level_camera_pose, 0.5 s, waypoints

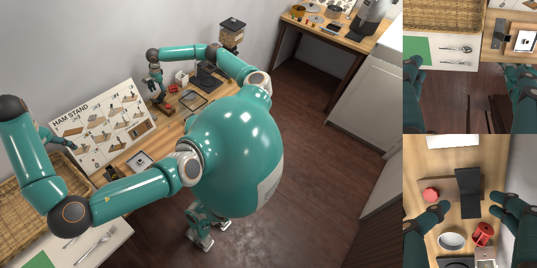R -208 949 1040, -1 100 -1, -74 0 67, 56, tips 0 -37 146, 12 36 147, -12 36 146. L -443 679 413, 0 100 1, 66 -1 75, 126, tips 0 75 145, 12 -74 147, -12 -74 147. Base. Camera 1059, 3 79 62, 100 -4 0
R448737510499600499426500567056t500500500i500500500m500500500 L389670353500600501566499575126t500500500i500500500m500500500 B500500500

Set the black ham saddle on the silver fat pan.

R448751510499600500426500567057
